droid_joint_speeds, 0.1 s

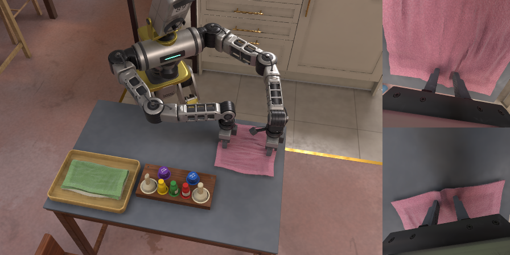R joints 82 -6 -85 62 -100 91 14, 469 88 16, 0 1 -100, -81 59 0, 33. L joints 88 29 -94 56 91 -85 -100, 585 240 16, 0 0 -100, -81 59 0, 33. Torso joints 305. Base. Camera 1304 -404 1300, -59 23 -77, 40 91 -3

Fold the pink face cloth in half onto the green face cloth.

[-0.01, 0.00, 0.00, -0.01, 0.00, -0.01, -0.01, 0.75, 0.00, 0.01, 0.00, 0.01, 0.00, 0.01, 0.01, 0.76, 0.000, 0.000, 0.000, 0.00]
